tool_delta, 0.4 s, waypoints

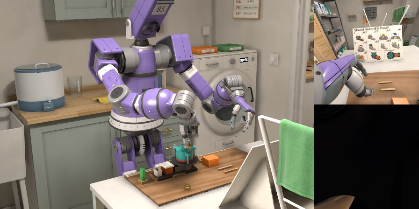R 104 523 1437, 0 100 0, 31 0 95, 11, tips 15 30 125, 15 66 125, 7 44 65, -10 42 58. L 329 502 1568, -34 88 -33, -71 0 71, 23, tips 15 -20 125, 15 -73 126, 7 -43 74, -10 -40 66. Base. Camera 665, -1 24 97, 100 3 0

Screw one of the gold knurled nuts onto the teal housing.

R501499506500500500489t501506499i501495499m500500501r500500501 L500500500500500500501t500500500i500500500m500500500r500500499
